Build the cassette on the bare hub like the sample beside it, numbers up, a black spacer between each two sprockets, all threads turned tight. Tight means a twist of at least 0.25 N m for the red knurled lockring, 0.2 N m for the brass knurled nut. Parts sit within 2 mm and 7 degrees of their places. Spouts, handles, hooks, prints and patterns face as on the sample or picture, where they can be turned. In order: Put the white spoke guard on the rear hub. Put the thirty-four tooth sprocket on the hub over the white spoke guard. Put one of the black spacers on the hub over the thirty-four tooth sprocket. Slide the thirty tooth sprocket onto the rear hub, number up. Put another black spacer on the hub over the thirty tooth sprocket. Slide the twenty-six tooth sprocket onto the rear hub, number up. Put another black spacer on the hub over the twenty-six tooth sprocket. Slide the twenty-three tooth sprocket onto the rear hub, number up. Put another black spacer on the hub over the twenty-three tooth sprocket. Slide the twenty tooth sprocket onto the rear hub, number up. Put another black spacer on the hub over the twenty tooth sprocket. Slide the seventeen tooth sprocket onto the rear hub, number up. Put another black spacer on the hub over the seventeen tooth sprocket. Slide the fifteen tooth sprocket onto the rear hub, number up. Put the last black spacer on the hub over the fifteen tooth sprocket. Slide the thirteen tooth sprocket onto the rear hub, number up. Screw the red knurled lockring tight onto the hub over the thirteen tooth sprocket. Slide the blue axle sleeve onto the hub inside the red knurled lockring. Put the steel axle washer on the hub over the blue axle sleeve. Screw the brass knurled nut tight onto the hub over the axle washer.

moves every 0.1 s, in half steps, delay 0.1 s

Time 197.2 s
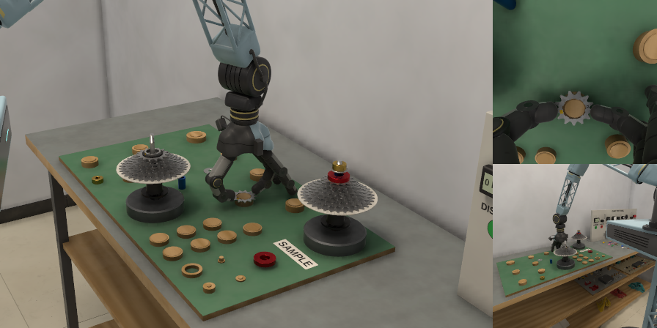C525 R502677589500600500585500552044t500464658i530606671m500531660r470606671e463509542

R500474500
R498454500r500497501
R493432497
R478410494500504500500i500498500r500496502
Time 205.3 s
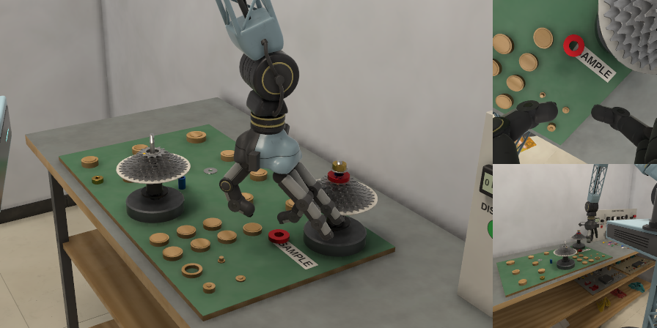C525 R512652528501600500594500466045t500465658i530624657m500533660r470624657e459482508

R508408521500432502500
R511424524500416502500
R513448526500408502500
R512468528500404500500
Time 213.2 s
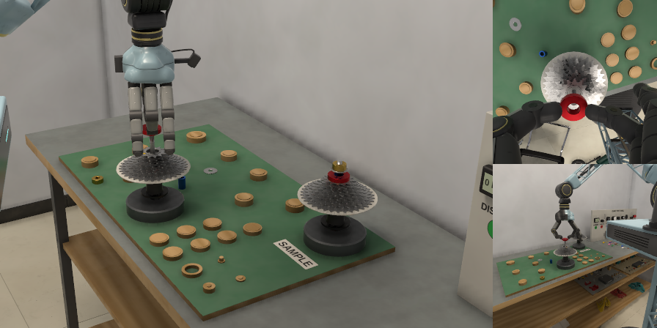C525 R455635579500600500517500401030t500470658i530594677m500524661r470595676e481498489

R500512498
R500514500
R500520500
R500522500
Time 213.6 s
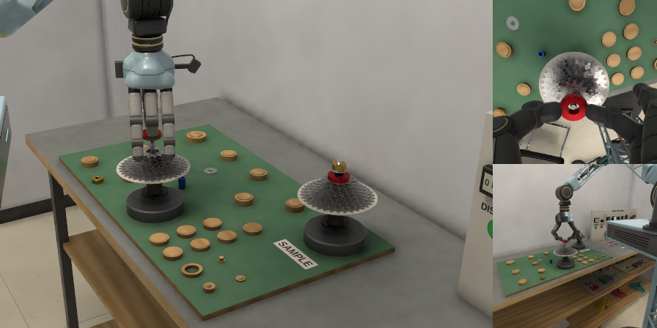C525 R455637579500600500517500401030t500470658i530594677m500524661r470595676e482499491

R500522498
R500522500
R500522500
R500518500
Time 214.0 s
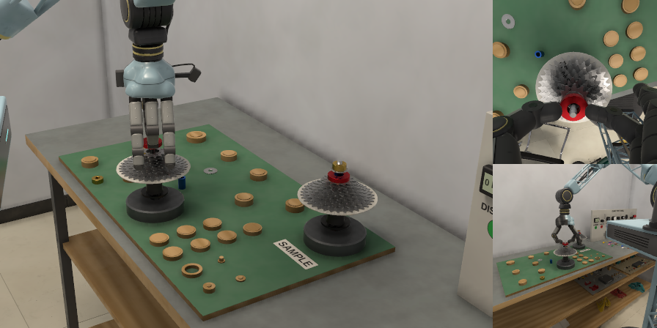C525 R455642579500600500517500401030t500470658i530594677m500524661r470595676e484502493

R500512500
R500506500
hold
hold
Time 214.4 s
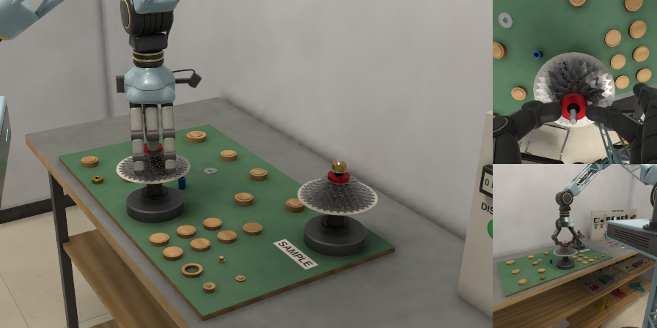C525 R455645579500600500517500401031t500470658i530594677m500524660r470595676e484503494

R500504500500530500500t500507497m500489496
R500504500500564500500t500508497m500488496e482482514
R498504500498584500500
R498504500498590500500
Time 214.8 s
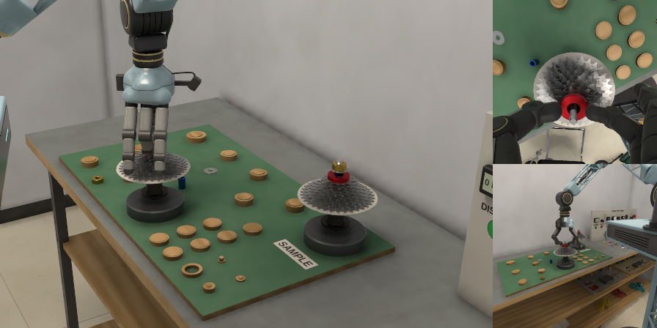C525 R455645579500600500488500401031t500470658i530594677m500524660r470595676e482501495

R498504502500594500500
R498504502500594500500
R500504502500596500500
R500504502498596500500e465474527
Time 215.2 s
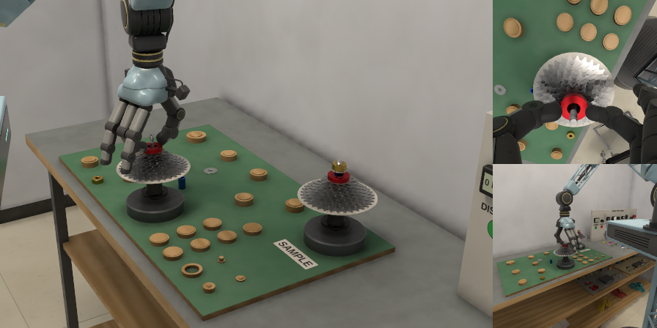C525 R455645579500600500429500430031t500471658i530594677m500525660r470595676e475494500

R500504502498596500500
R501504504500598500500
R501504504500600500500
R503504504498600500500
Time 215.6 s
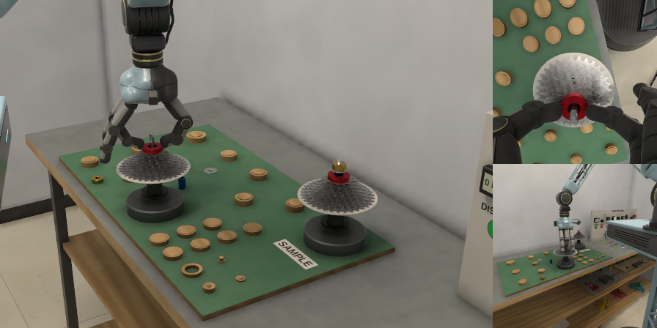C525 R454645580500600500400500492031t500471658i530594677m500525660r470595676e466488506

R503504504498602500500
R503504504500604498500
R504504501500608498500
R504504501500610500500
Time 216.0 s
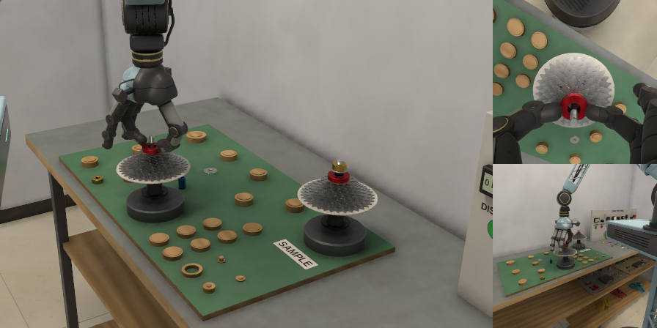C525 R454645580500600500428500569031t500471658i530594677m500525660r470595676e454481514

R504504501498610500500
R504504501498610500500e461490530
R506504499498612500500
R506504499500614500500
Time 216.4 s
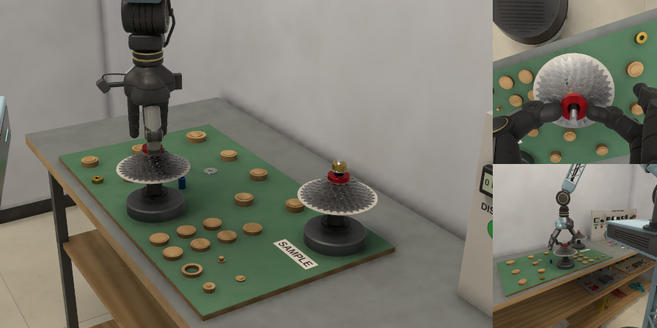C525 R454645580500600500489500599031t500471658i530594677m500525660r470595676e447478518

R506504499500614498500
R505504497498616498500
R505504497498616500500
R503504495500616500500
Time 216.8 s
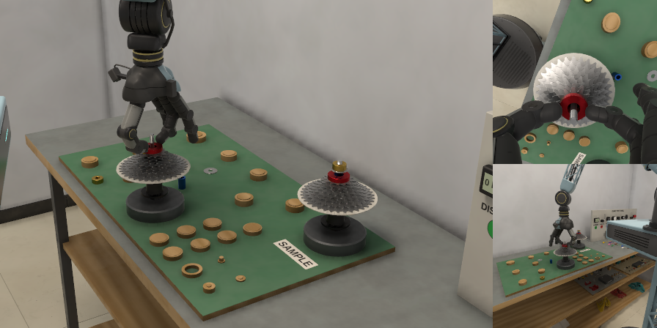C525 R455645580500600500573500568030t500470658i530594677m500524660r470595676e435476526

R503504495500614498500
R501504496498614498500
R501504496498616500500
R501504496500616500500
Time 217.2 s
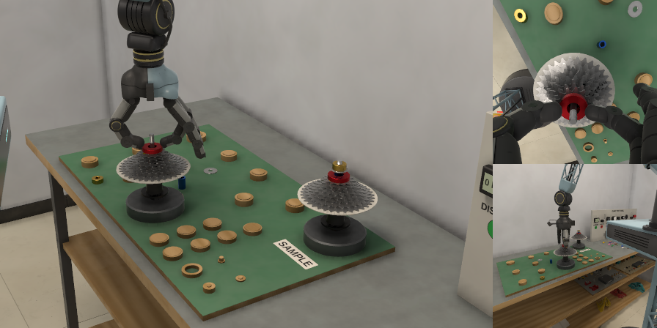C525 R455645580500600500600500503030t500470658i530594677m500524660r470595676e427475531

R499504496500616498500
R499504496500616498500e459504529
R497504496500614498500
R498504498500614500500
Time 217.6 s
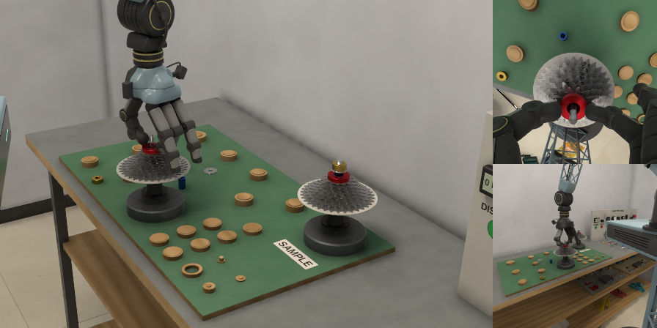C525 R454645580500600501569500428030t500470658i530594677m500524660r470595676e418475536

R498504498500616500500
R498504500500614500500
R498504500498600500500
R498504500498582500500
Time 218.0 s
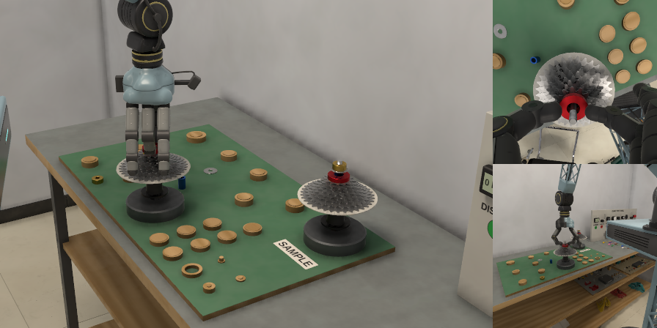C525 R454645580500600501495501400030t500470658i530594677m500524660r470595676e409476542

R500504500500550498500
R500504500
R500504500500504500500
hold
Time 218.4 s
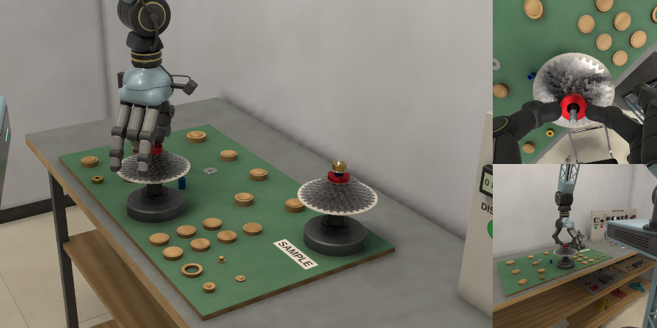C525 R454645580501600500466500406030t500470658i530594677m500524660r470595676e403477545

Rt500506497m500492497
Rt500502499m500497499
Rt500499500m500500501
Rm500501500
Rt500498500
Rm500502500
Rt500496500m500504501
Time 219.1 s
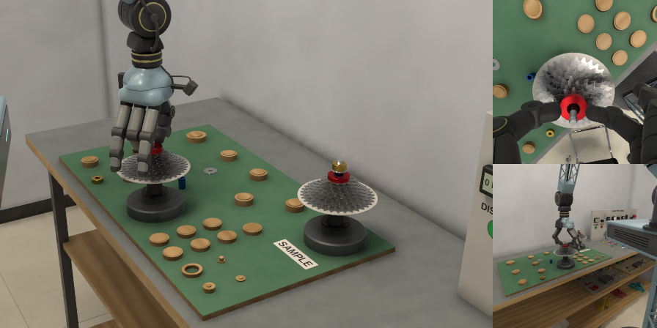C525 R454645580500600500465500406032t500469658i530594677m500524659r470595676e403478545

Rt500494500i500510495m500510501r500510495
Rt500496500i500517491r500517491
R500500500i500517490m500505500r500517490
R500500500500494500500i500516489m500501500r500516489
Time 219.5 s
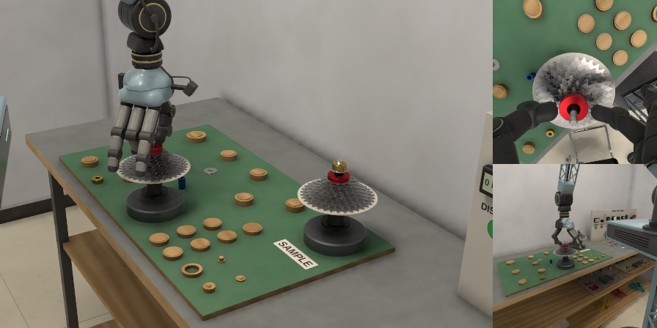C525 R454645580500600500465500406046t500465658i530609669m500534660r470610668e404478546

R502498502500468500500i500514489r500514490
R505496503500436500500i500511492r500510492
R502498502500410502500t500501500r500506495
R500500500500394502500i500503497
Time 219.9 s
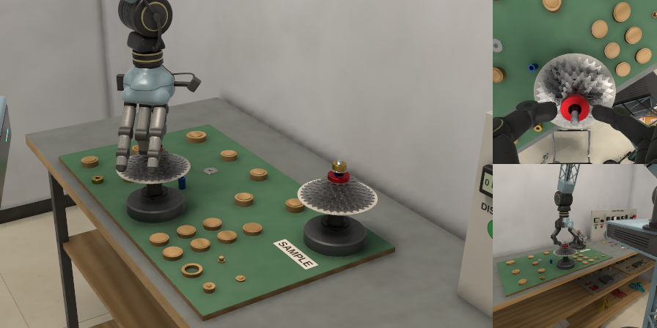C525 R454645580500600500496500400046t500464658i530623659m500534660r470622659e406477544

R500500500500388500500i500501499
R500500500500386500500
R498500500500386502500
R500498500500388502500
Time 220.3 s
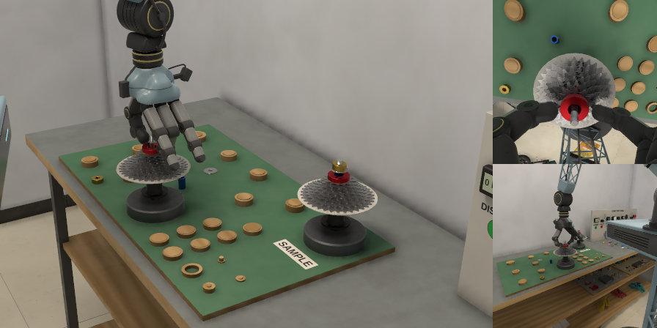C525 R454645580500600500578500437045t500465658i530625657m500533660r470625657e418475537

R500498498500388502500
R498500498500388500500
R498500498500388500500
R500500498500388502500
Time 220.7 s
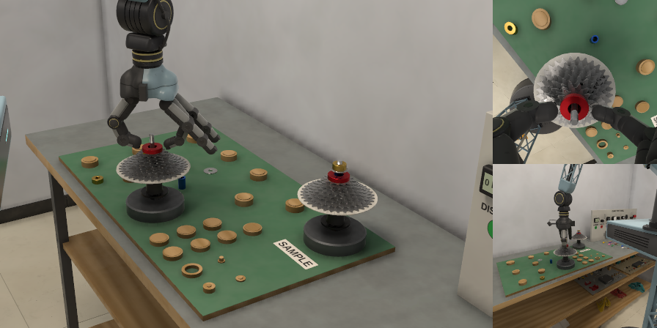C525 R454645580501600500600499504045t500465658i530625657m500534660r470625657e424475533

R500500498500388502500
R502500498500388502500e554506465
R500500500500388502500
R502500498500388502500
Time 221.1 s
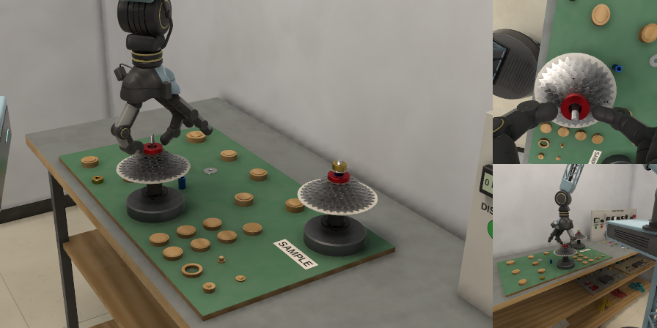C525 R454645580501600500564500577045t500465658i530625657m500533660r470625657e434475527

R500500498500388502500
R500500498502388502500
R502500500502390502500
R502500498500392500500
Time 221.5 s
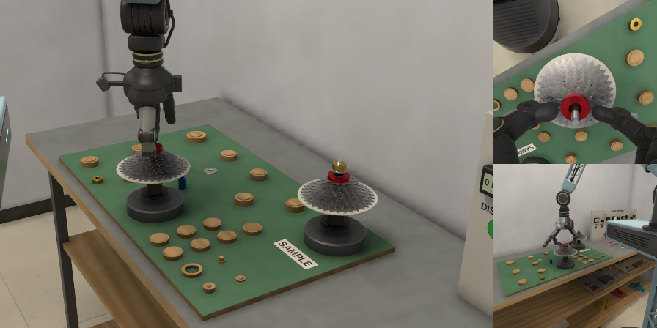C525 R454645580500600500487500599045t500465658i530625657m500533660r470625657e444478520

R500500500500394500500
R500502500500396500500
R502500500502398502500
R502500500500398502500
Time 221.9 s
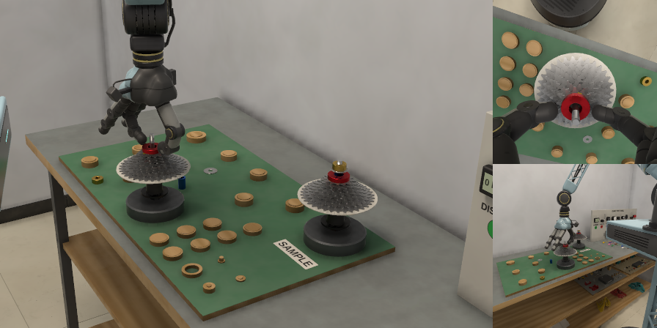C525 R455645580500600500416500554045t500465658i530625657m500533660r470625657e457482512

R502500500500400500500
R500502500502400500500
R500500500502402500500
R500500500500404500500
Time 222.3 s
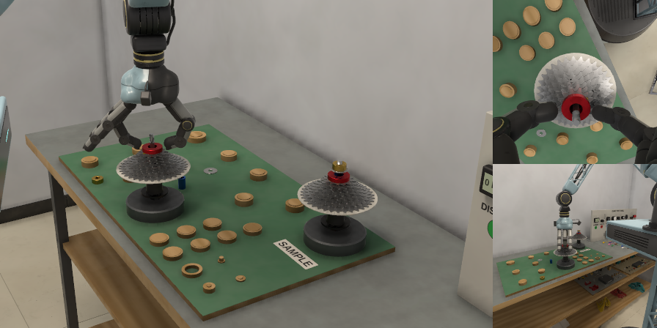C525 R455645580500600500401500483045t500465658i530625657m500533660r470625657e466488506

R500500502500406500500
R500500500500406500500e547536470
R500500500502406500500
R502500500502408502500
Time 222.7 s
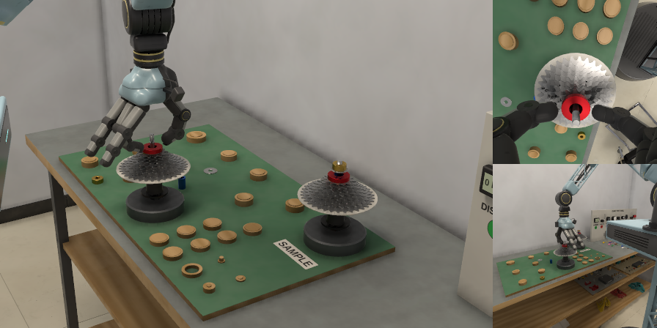C525 R455645580501600500429500430045t500465658i530625657m500533660r470625657e473493502

R500500500500408500500
R500500500500410500500
R498500500500414500500
R500500500502422500500
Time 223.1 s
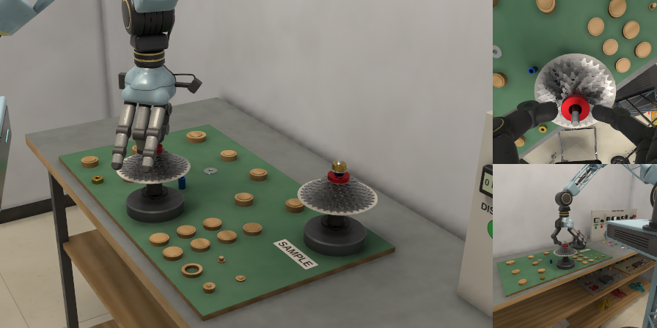C525 R455645580500600500487500401045t500465658i530625657m500533660r470625657e481500497

R498502500502450500500
R500500500500482500500
R500500500
R500500500
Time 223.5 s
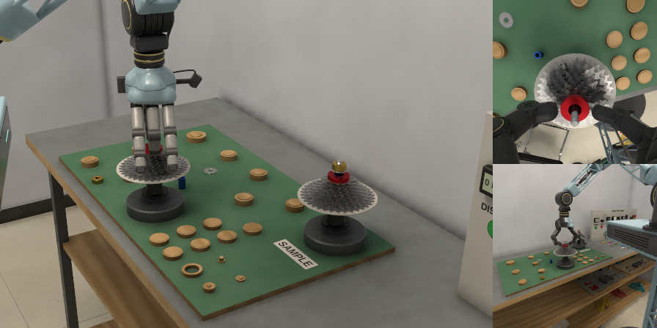C525 R455645580500600500517500402045t500465658i530625657m500533660r470625657e485504494

hold
R498500500500500500500
R498500498t500503500m500498500
Rt500507500m500495500
Rt500510500m500492500
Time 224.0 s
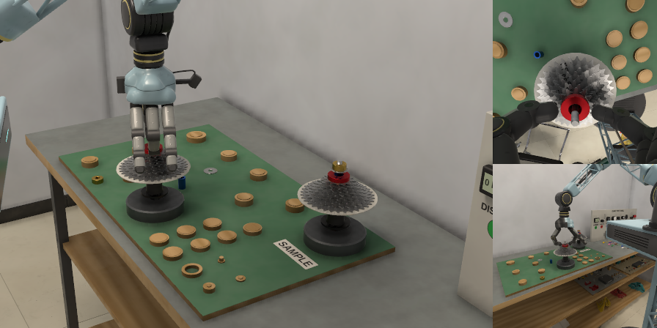C525 R455645580500600500517500402043t500466658i530625657m500532660r470625657e485504495

R500500500t500511500m500490500
Rt500499500m500499500
Rt500500498i500497502m500496497r500497502
Rt500503497i500493506m500492496r500493506
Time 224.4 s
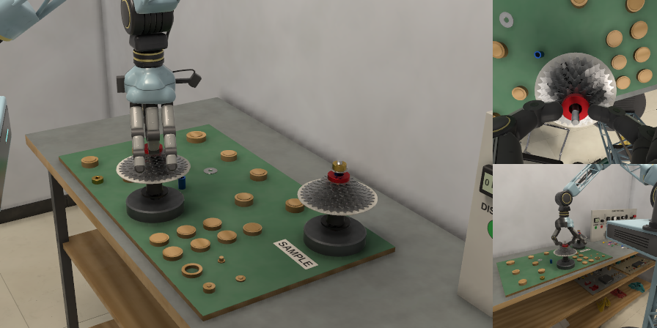C525 R455645580500600500517500402034t500471659i530624657m500528661r470624657e484504495

Rt500505497i500492506m500491496r500493506
Ri500492506r500492506
Rt500507497i500492506m500490496r500492506
Ri500492505r500492506
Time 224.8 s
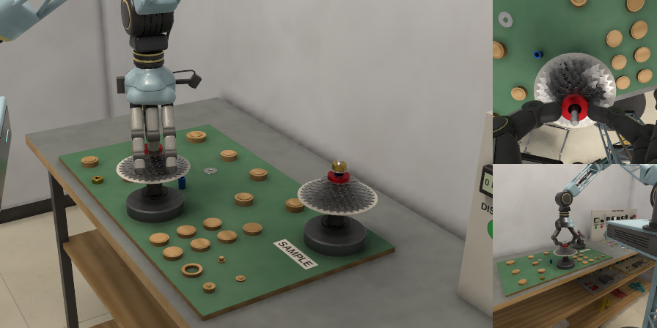C525 R455645580500600500517500402033t500470658i530615664m500527660r470615664e485504494

Ri500492505r500492505
Ri500492505r500492505
R500500500500504500500i500492505r500492505
R500500500500530500500i500492504r500492505e496494503
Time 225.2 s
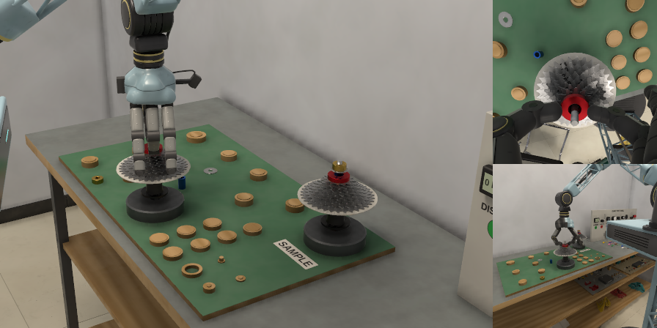C525 R455645580500600500517500401033t500471658i530605671m500527660r470606671e485504494

R500500500500560500500i500492504
R500502500500580500500i500493504r500497501
R500502500498588500500
R502500498498592500500m500489496r500499500
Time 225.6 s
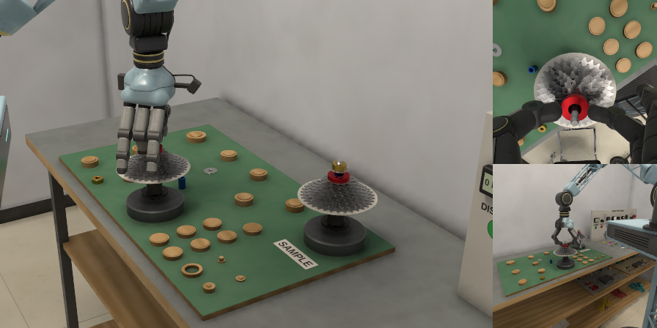C525 R455645580500600500473500404033t500471658i530596676m500527660r470599675e482500496

R502500498498594500500r500497501
R500502498500594500500r500496502e466470521
R500502498500594500500
R500502498498594500500
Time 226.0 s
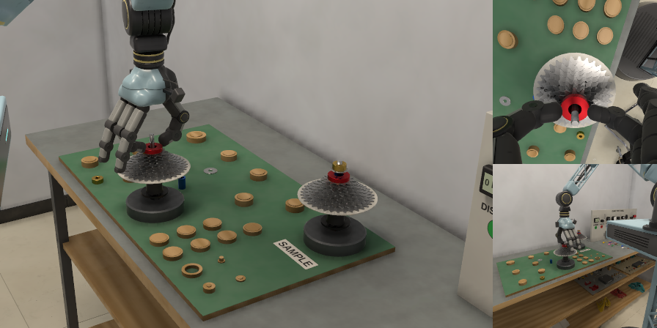C525 R455645580500600501418500442033t500471658i530595677m500527660r470596676e474493501

R500502498498596500500
R500502498498598500500
R500502498498600500500
R500502498498600500500
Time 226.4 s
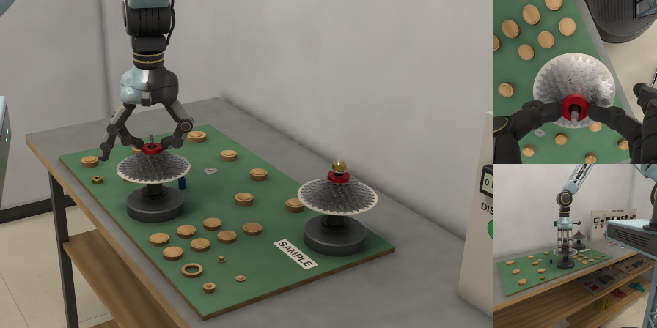C525 R455645580500600500400500509033t500471658i530595677m500527660r470595677e465487507

R500502498500602500500
R500502498500604500500
R500502498498604500500
R500502498498604500500
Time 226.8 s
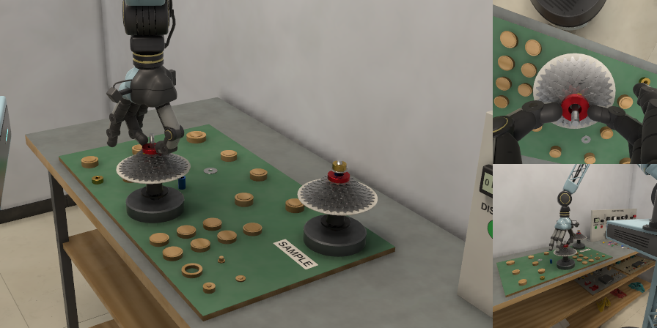C525 R454645580500600501433499574033t500471657i530595677m500528660r470595677e455481513

R500502498498606500500e457486529
R500502498498610500500
R500502498498612500500
R500502498498614498500
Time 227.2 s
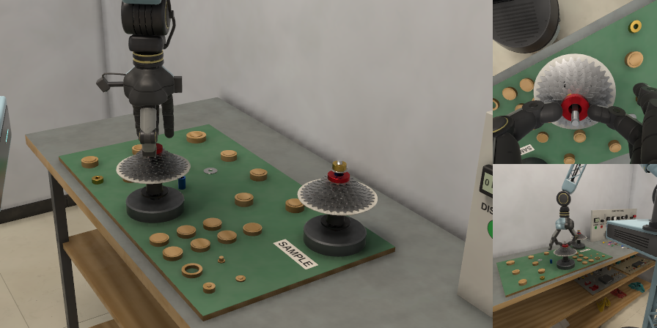C525 R454645580499600501516499599033t500471658i530595677m500528660r470595677e443477521

R500502498498614498500
R500502498498614500500
R502502498498614500500
R502502498498614500500
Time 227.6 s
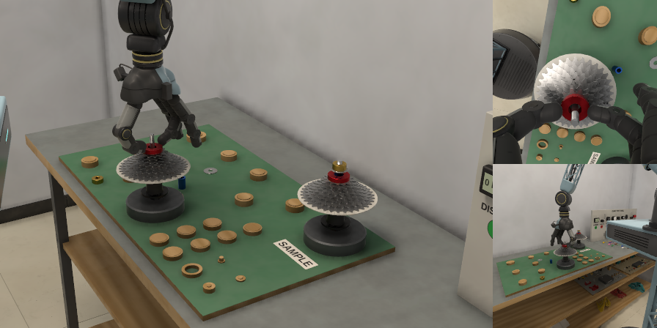C525 R454645580500600500584500555033t500471658i530595677m500527660r470595677e433475527

R500502498498614500500e460498526
R500502498498612500500
R500502498498612500500
R500502498500614498500
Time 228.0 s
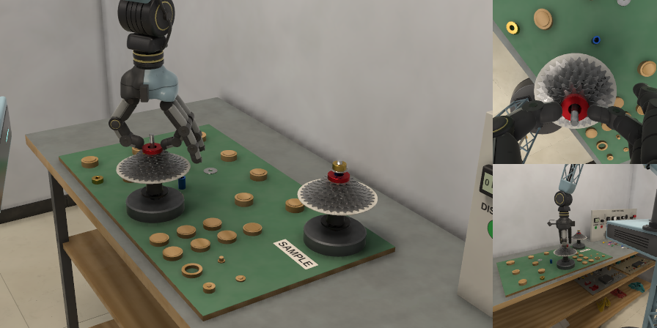C525 R454645580499600500599501486033t500471658i530595677m500527660r470595677e426475532

R500502498500614498500
R500502498498612500500
R500502498498612500500
R500502498500614498500
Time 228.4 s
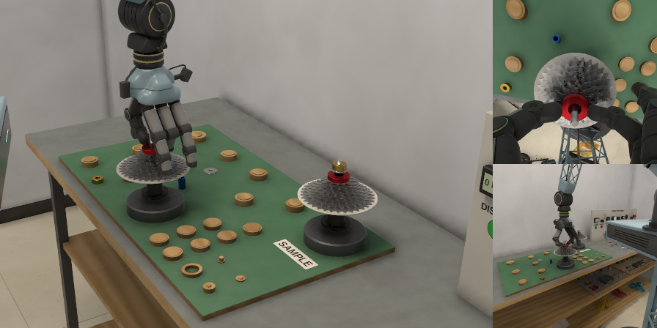C525 R454645580499600500556501417033t500471658i530595677m500527660r470595677e417476538

R500502498500612498500e457508529
R500502498498602500500
R500502498498586500500
R500502500500554498500
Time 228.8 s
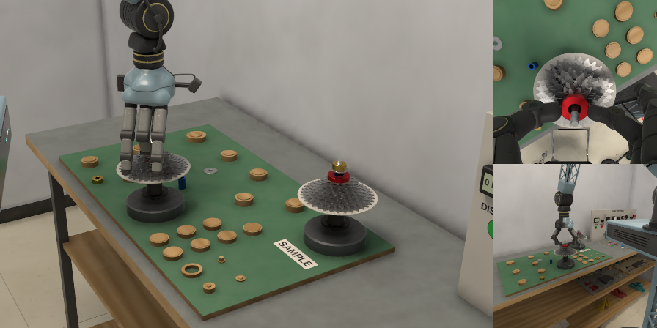C525 R454645580499600500482500402033t500471658i530595677m500527660r470595677e408477543

R500502500500522498500
hold
hold
Rt500506498m500491497
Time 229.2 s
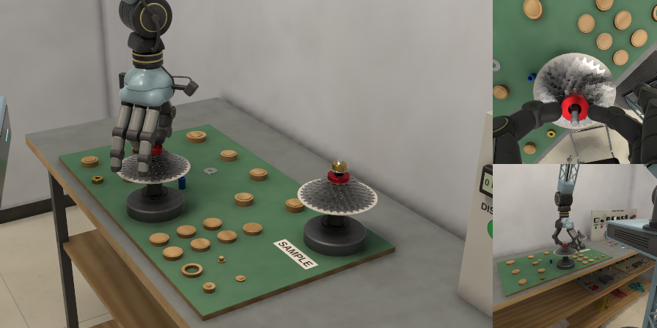C525 R454645580500600500465500406033t500471658i530595677m500527660r470595677e404478546

Rt500503499m500496499
Rt500499500m500500501
Rm500501500
Rt500498500
Rm500502500
Rt500497500m500503500
Rt500495500m500506500
Ri500504498m500504500r500504498
Ri500517491r500516491
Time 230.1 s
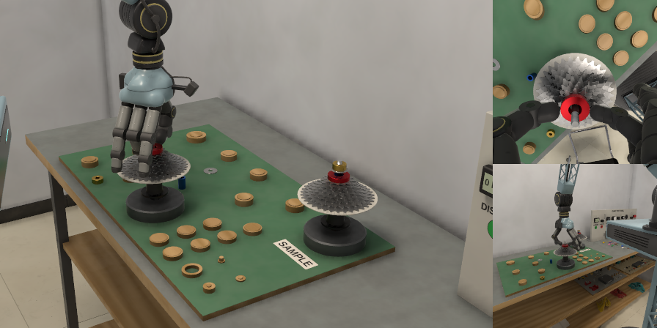C525 R454646580500600500466500406042t500467658i530595677m500532660r470595677e404478546

R500500498500498500500i500522486r500520488
R500498500500474500500i500520486r500519488
R500498500500442502500i500513490r500514490
R500498500500414502500i500509493r500510492
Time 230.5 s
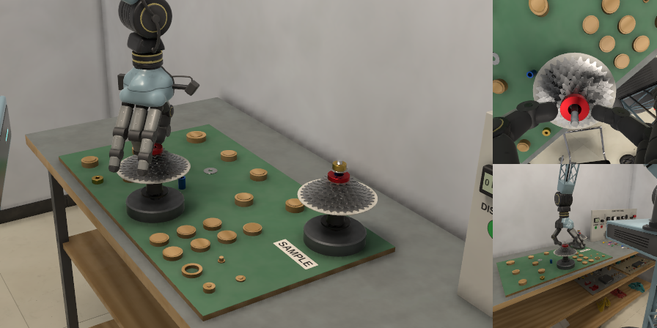C525 R454645580500600500478500402045t500465658i530617663m500533660r470616664e405478545

R500500500500396500500
R500500500500388500500
R500500500500386502500i500502499r500502498
R500500500500388502500r500501499
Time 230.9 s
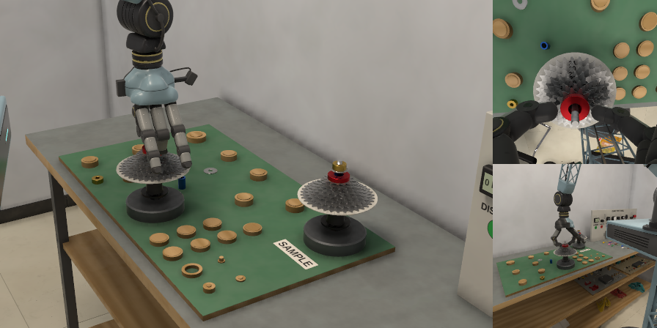C525 R454645580500600500560500420045t500465658i530624657m500533660r470624658e416476539

R500498500502388502500
R498498498502388502500
R500500498500388502500i500501499
R500500498500388500500
